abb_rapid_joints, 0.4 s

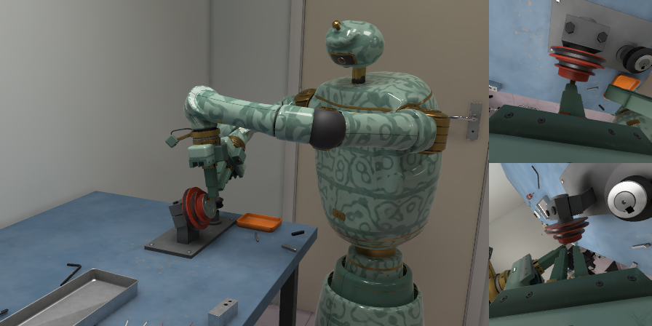R joints 83 37 -75 121 -158 59 -40, 557 4 145, 60 65 -48, -57 -8 -82, 12. L joints 109 6 -86 58 -138 133 133, 598 64 143, -9 12 -99, -76 -64 -1, 0. Torso joints 212. Camera 1067 1092 496, -46 -86 -24, -88 47 2
T_ROB_R: MoveAbsJ [82.5,37.0,-74.6,120.8,-157.9,58.5,-40.4], vmax, fine, tool0;
T_ROB_R: g_MoveTo 11.9;
T_ROB_L: MoveAbsJ [108.6,6.1,-86.0,58.0,-137.6,132.9,133.4], vmax, fine, tool0;
T_ROB_L: g_MoveTo 0.0;
Set_torso [212.4];

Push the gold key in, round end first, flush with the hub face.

T_ROB_R: MoveAbsJ [82.4,37.0,-74.6,120.5,-157.7,58.2,-40.5], vmax, fine, tool0;
T_ROB_L: MoveAbsJ [108.3,2.8,-86.2,52.7,-137.7,131.4,132.1], vmax, fine, tool0;
